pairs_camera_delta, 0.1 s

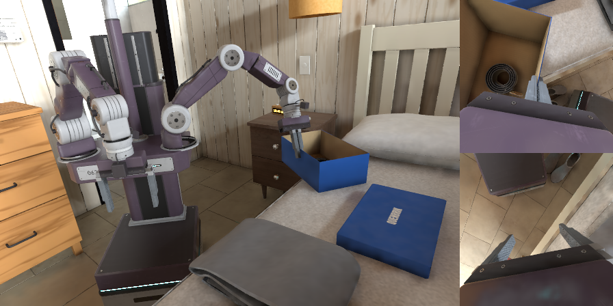R -264 139 763, 8 93 37, 99 -11 5, 110. L 265 6 1066, 17 98 -5, -97 16 -20, 3. Camera 1025, -8 -93 -37

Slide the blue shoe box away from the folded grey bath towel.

R: position x=+0 y=+0 z=+0 | L: position x=+29 y=-10 z=+20 rotation rx=-0.2 ry=-7.4 rz=-3.1 grip=-3
